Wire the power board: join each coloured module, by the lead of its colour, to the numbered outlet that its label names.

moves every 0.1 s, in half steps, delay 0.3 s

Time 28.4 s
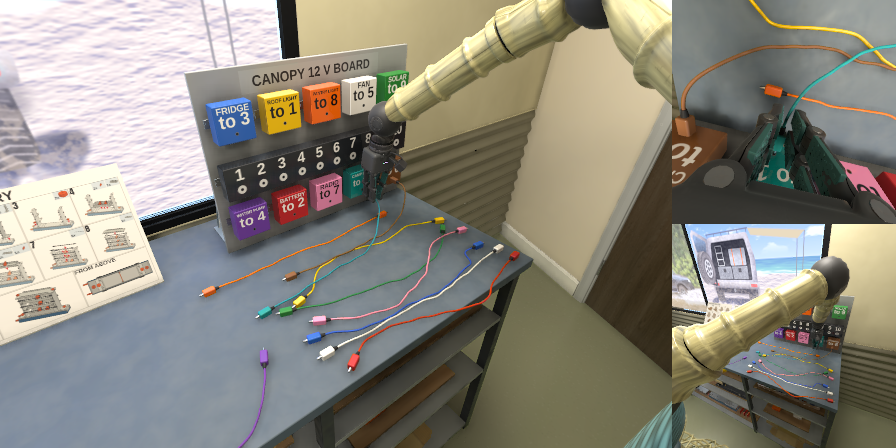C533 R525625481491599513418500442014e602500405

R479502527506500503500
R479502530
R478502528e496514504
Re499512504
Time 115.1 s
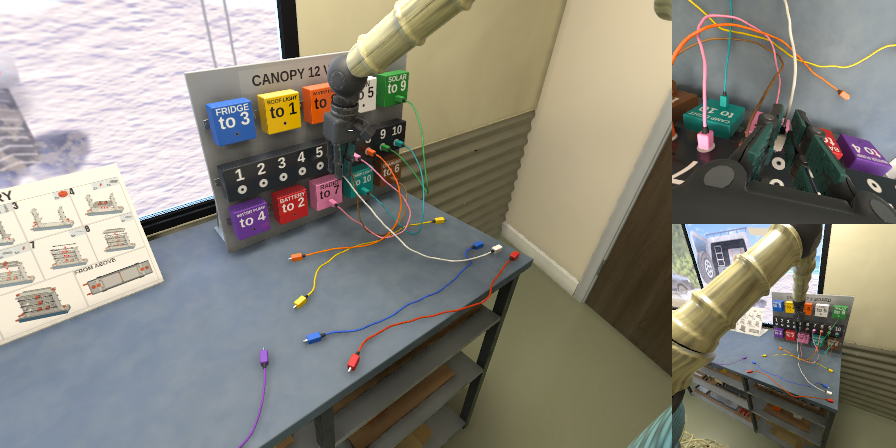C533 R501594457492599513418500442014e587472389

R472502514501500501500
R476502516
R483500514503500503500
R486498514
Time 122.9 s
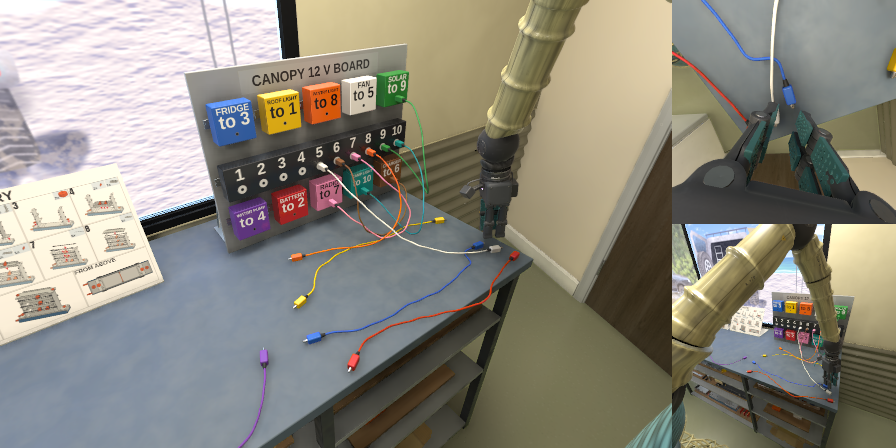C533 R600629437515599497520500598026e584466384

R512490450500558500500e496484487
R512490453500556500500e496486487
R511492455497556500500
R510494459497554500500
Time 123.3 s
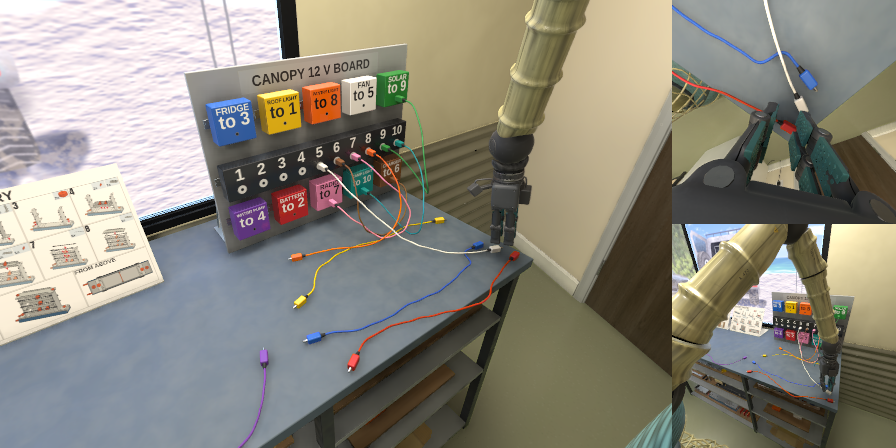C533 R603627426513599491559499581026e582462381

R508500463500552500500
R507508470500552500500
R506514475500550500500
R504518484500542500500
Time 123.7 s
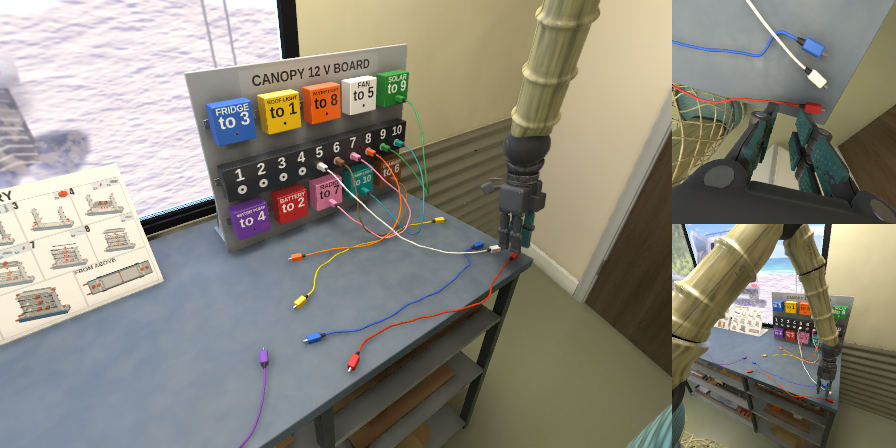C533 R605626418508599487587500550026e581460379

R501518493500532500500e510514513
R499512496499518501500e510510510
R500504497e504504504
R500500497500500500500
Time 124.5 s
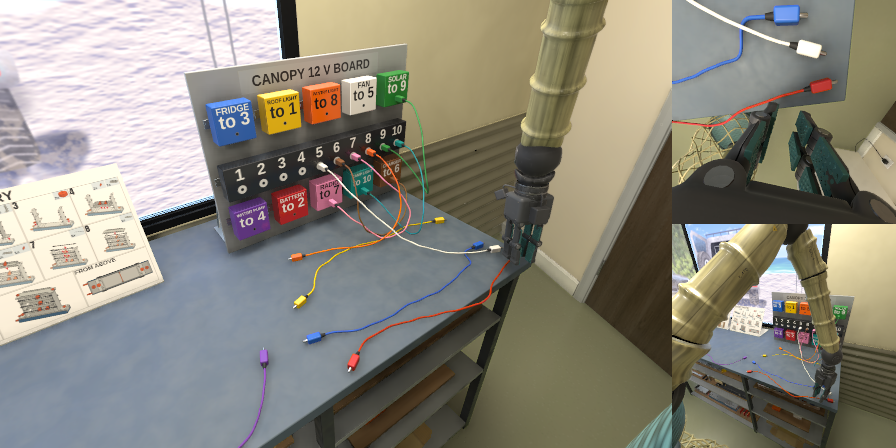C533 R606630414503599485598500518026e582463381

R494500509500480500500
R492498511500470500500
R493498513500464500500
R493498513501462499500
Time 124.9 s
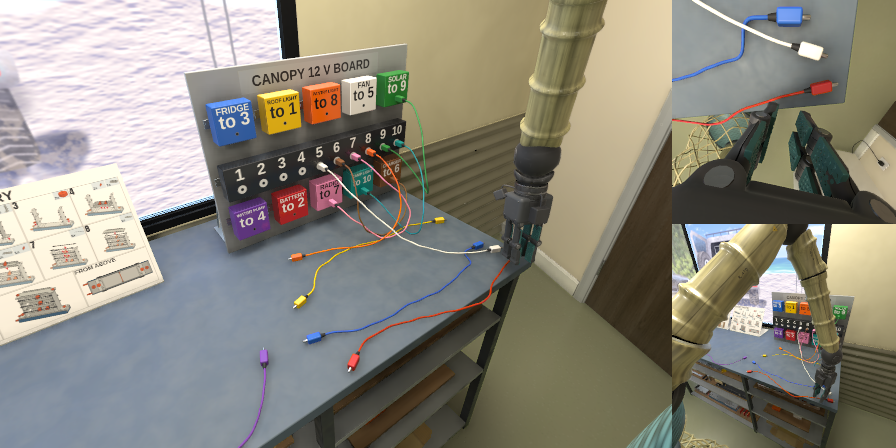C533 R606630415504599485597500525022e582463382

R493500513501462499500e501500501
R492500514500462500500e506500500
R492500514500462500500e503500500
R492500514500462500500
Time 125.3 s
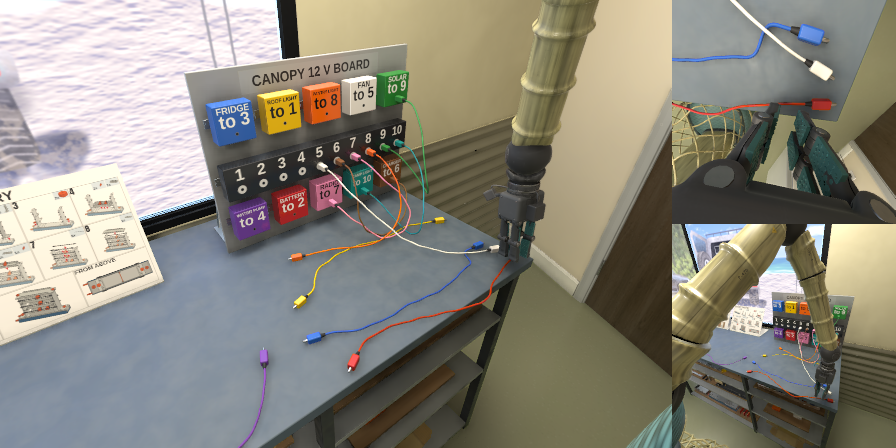C533 R604630418508599487586500550022e581463382

R492498514500462500500
R493498513500462500500
R492498514500460500500
R492500514500460500500
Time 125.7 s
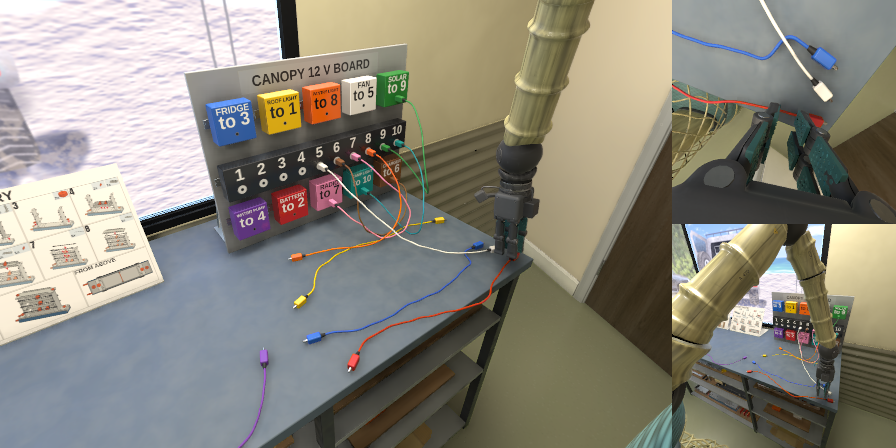C533 R603630421512599489568500573022e581463382

R492500514500462500500
R493498513500462500500
R493498513501462501500
R492500514503462500500
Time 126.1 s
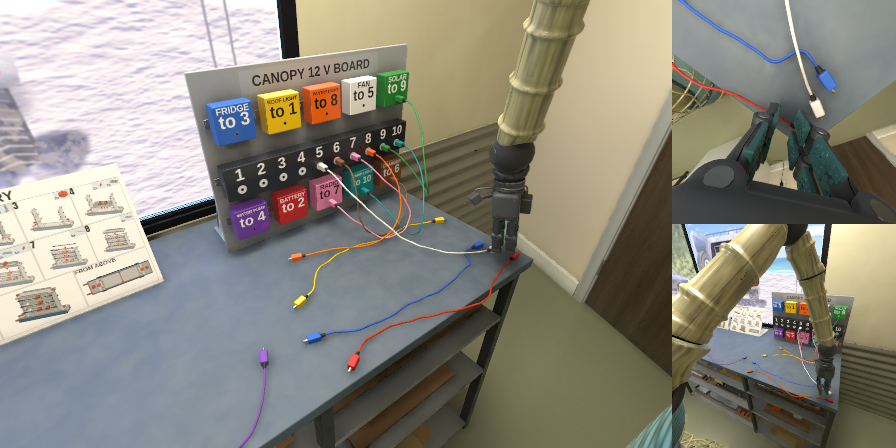C533 R601630424514599493544501590022e581464382

R492500514501462499500
R492498514500462500500
R492498514500462500500e518498501
R492498514500462500500
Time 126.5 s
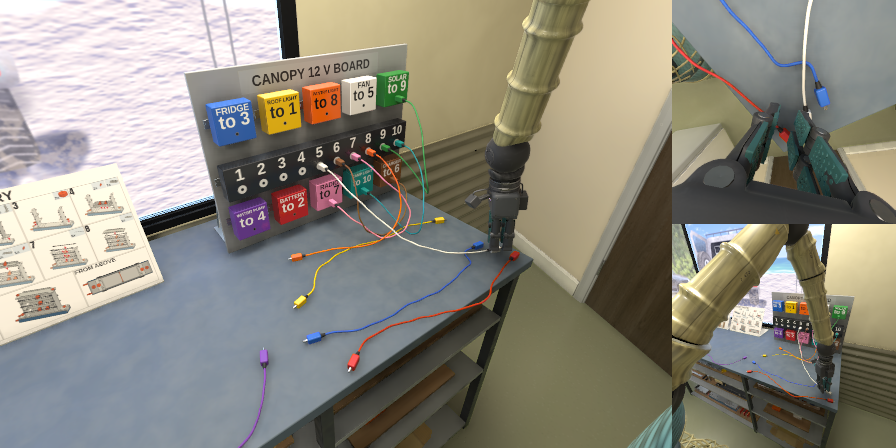C533 R599630427516599497516500599022e582463382

R492498514500462500500
R493498513500466500500
R493500510500472500500
R497500506501484501500
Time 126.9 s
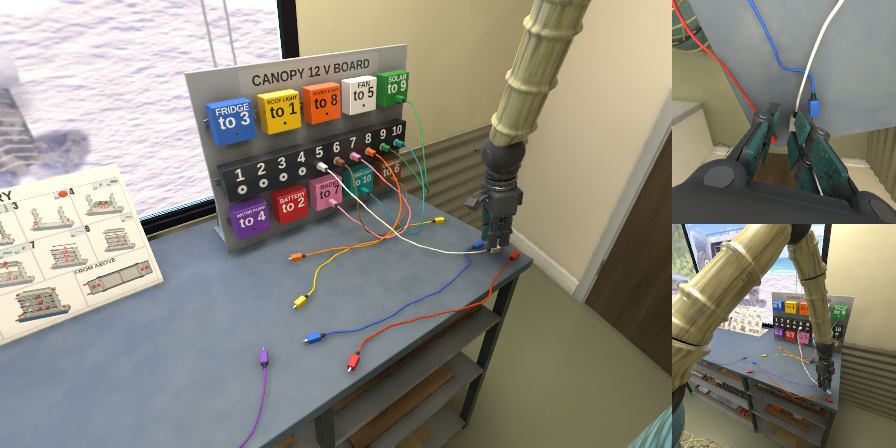C533 R598630431516599501488500599022e585463382

hold
R499498499501498499500
hold
R499498499500500500500
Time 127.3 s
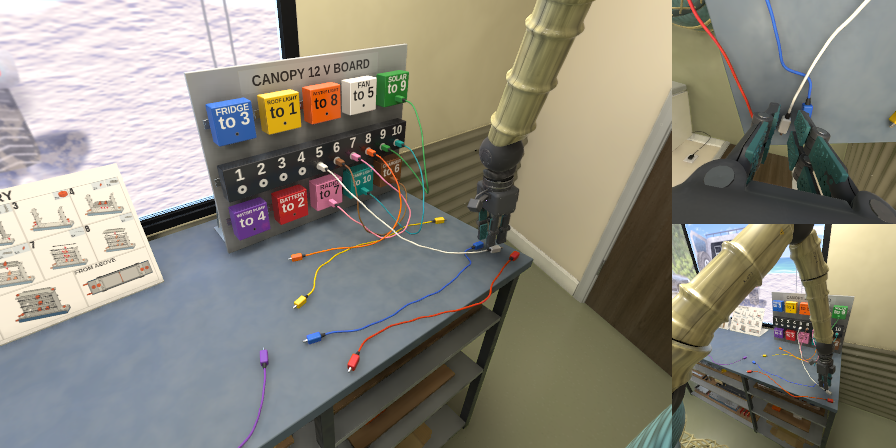C533 R597630432515599504474500597022e587463383

hold
hold
hold
R514508506500502500500
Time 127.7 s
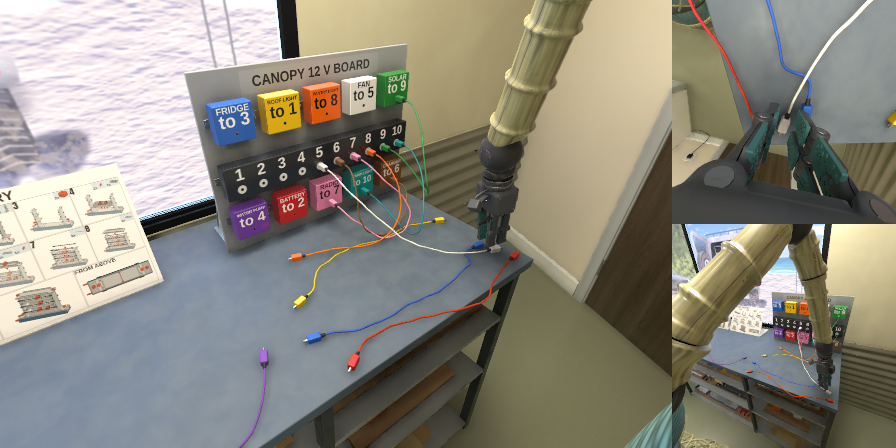C533 R597630432515599504474500596022e587463382

R533518513
R545526517500502500500
R545530517500502500500
R530530510500502500500
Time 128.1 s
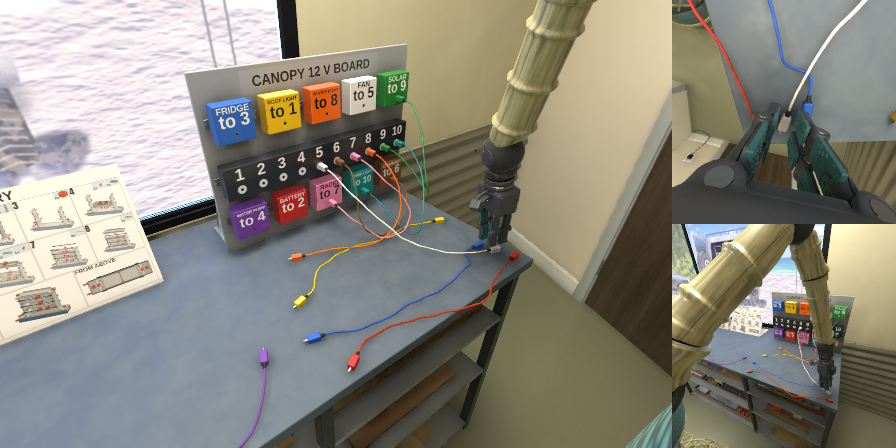C533 R600632433515599504475500597022e589465384

R510526501
R490516496
R479508493
R473502493
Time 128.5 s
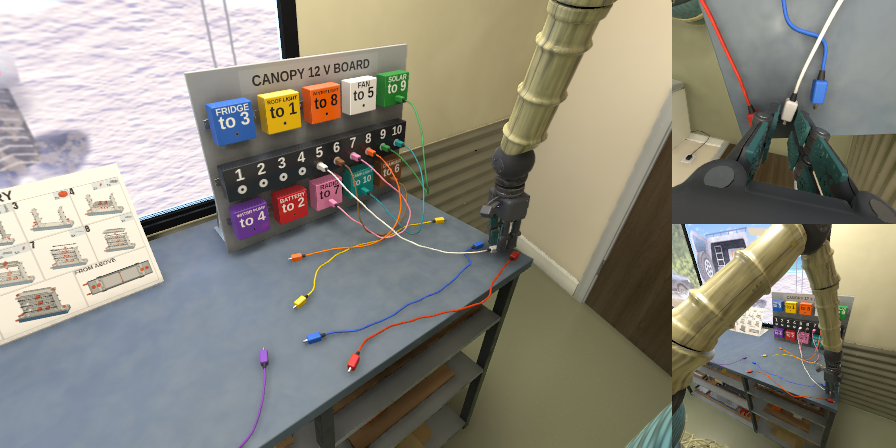C533 R607639436515599503476500597022e593471389

R472500492
R472498492e482498496
R473500493e483498497
R480504494e486502500
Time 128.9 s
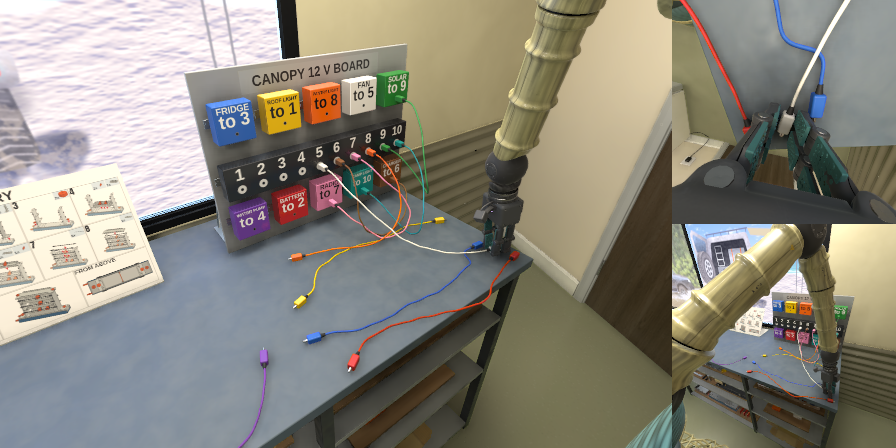C533 R602640435515599504476500597022e588471389

R490508496e490506504
R497508497e497506503
R499504499e500504503
R499504499500500500478e500504503
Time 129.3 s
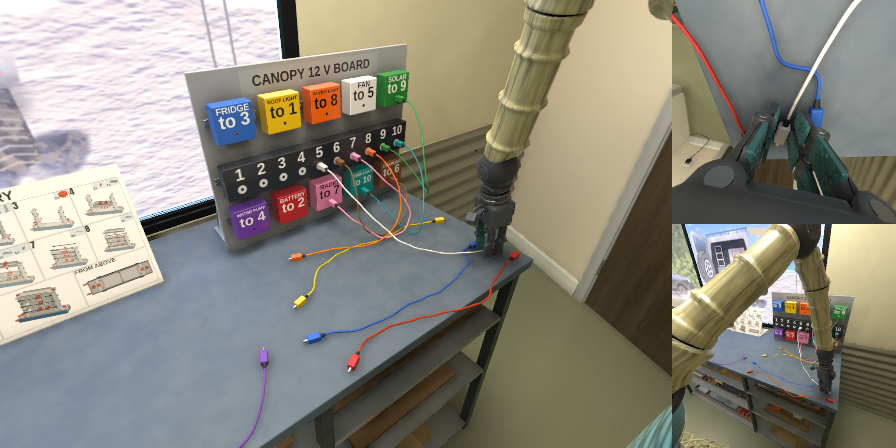C533 R598641434515599504476500597022e585472389

Re499502501
hold
hold
hold
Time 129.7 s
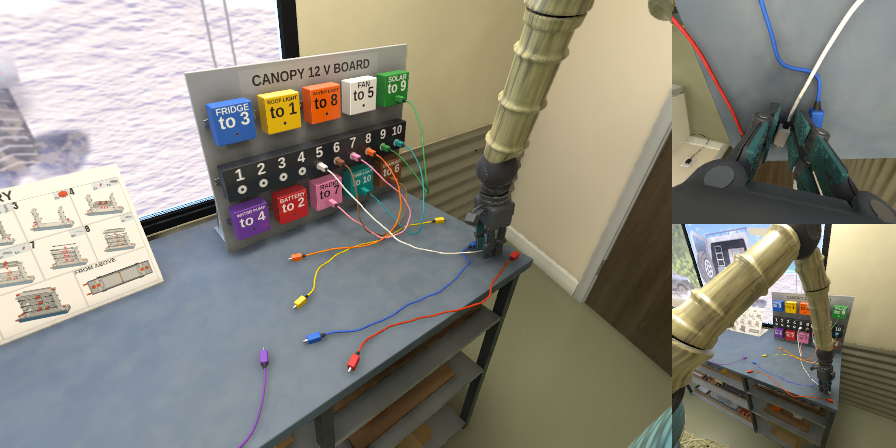C533 R598641433515599503476501597015e586472389

hold
R499504501500500500512
hold
hold
hold
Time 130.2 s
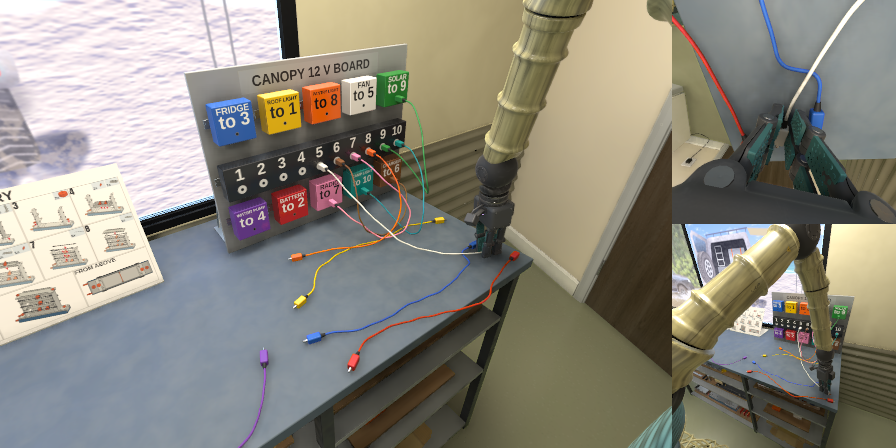C533 R598641433515599503476500597014e585472389

hold
hold
R501482499
R500460497
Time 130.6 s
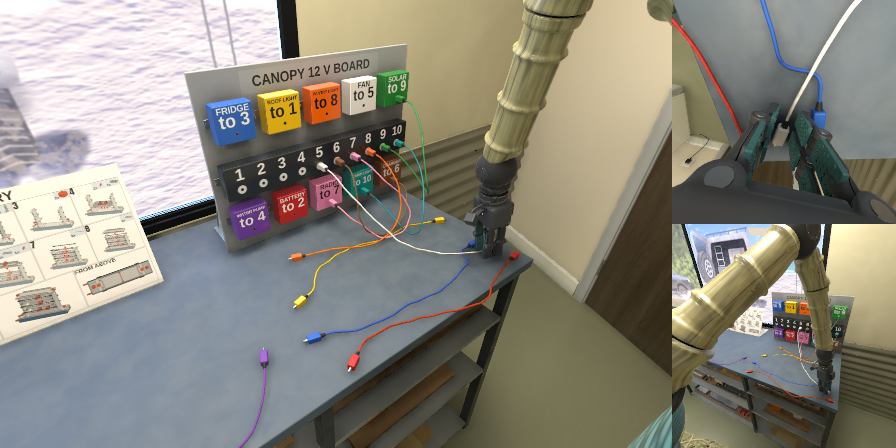C533 R598641434515599503476500597026e586472389

R500448497
R500450497
R500470497
R500490500
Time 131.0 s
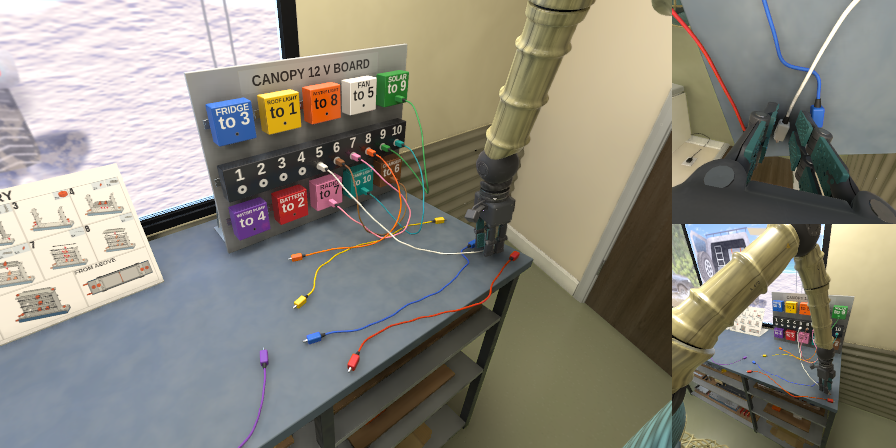C533 R598636434515599503476500597026e586467385

hold
hold
R500498494500500500496
R501498493
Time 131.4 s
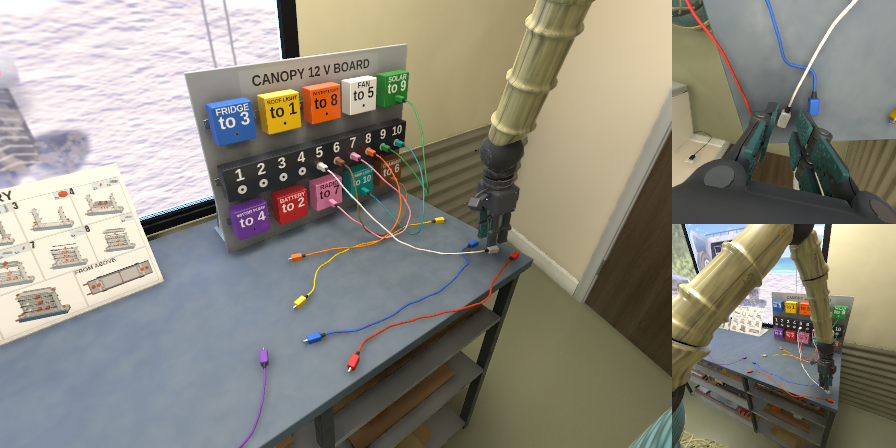C533 R598630433515599503476500597026e587464383

R500500494
hold
hold
hold
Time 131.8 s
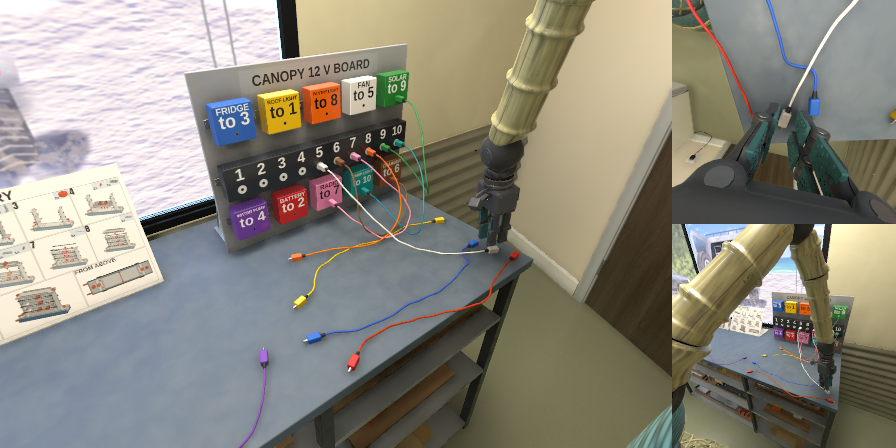C533 R598630433515599503476500597022e587463383

hold
R493516501500504500497
R486532503500508500500
R486538503500508500500
R492536503
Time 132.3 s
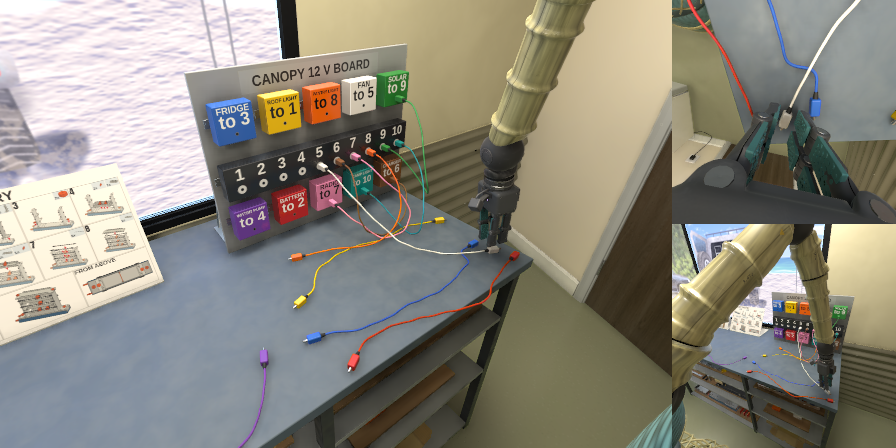C533 R598631433515599503476500597022e586465384

R497530500503502500500e496524518
R500524497e500518514
R500514497e500512508
Re500504503
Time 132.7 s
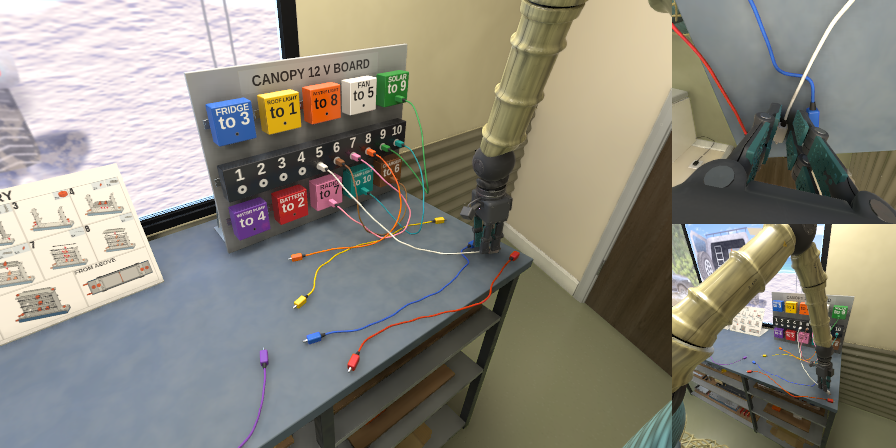C533 R596639433516599503480501598019e583471388

R500504500500500500481
hold
hold
hold
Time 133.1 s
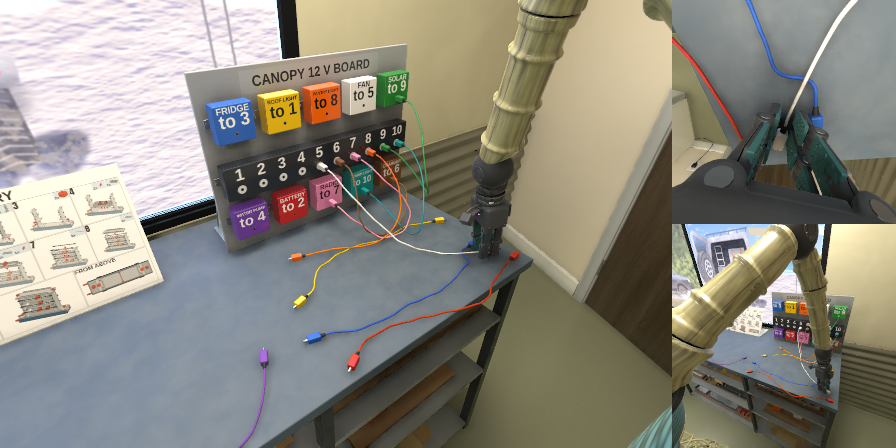C533 R596641433515599503481500598019e584472389

hold
hold
R499478501500490500500
R499448501500478500500
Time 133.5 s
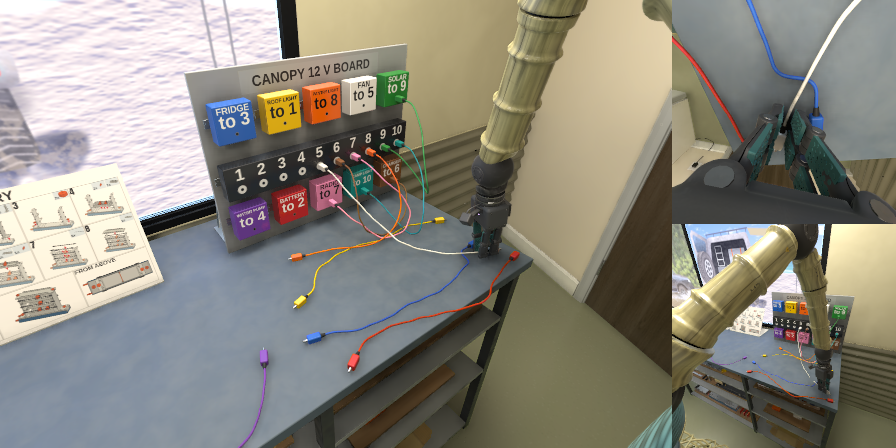C533 R596641433515599503481500598014e583472389

R494414500500466500500
R490388501500454500500
R484376504500448500500
R477374511501446499500e566422425
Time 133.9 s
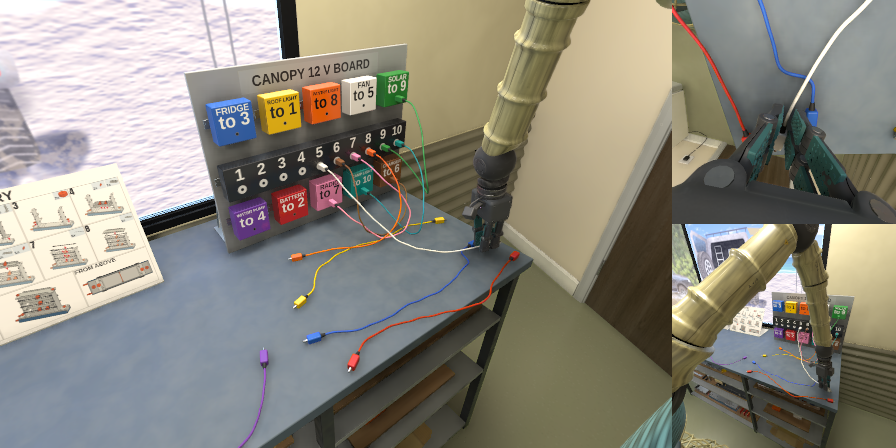C533 R595631434514599505466500594014e587464383

R468378516500444497500
R458382520499442499500
R446388526499442499500
R437394530500442500500e572478464
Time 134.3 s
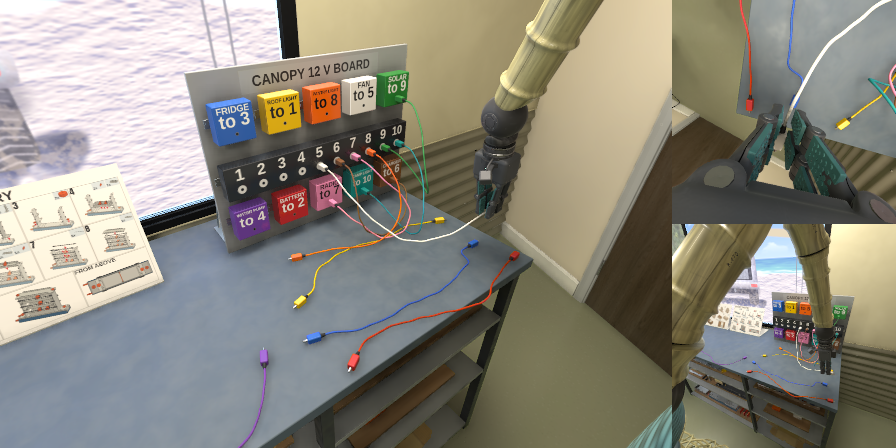C533 R590605436511599511432500573014e600446367

R427404537500444500500e565494480
R418412540500446500500e551506497
R408420544500446500500e535514513
R404428549500448500500e523522525
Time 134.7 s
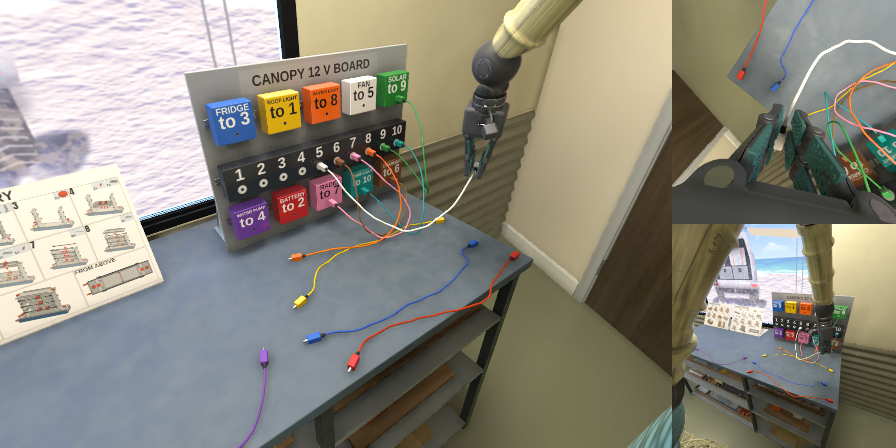C533 R577582442506599514407500538014e615441358

R406440553501448501500e513532538
R408450558501448501500e504538547
R413460563501450501500e496546555
R418474566501452501500
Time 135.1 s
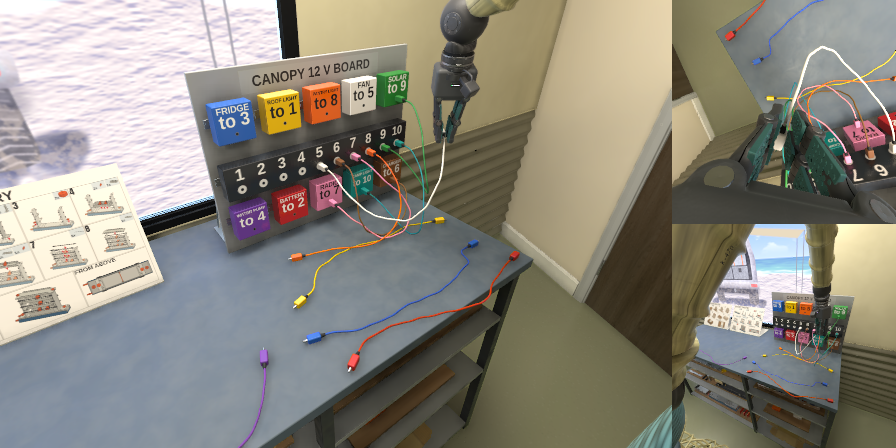C533 R557566452501599515400501498014e620445363

R425486570501452501500
R433496571501456501500
R444504565501464501500
R458510554501472501500e475550545
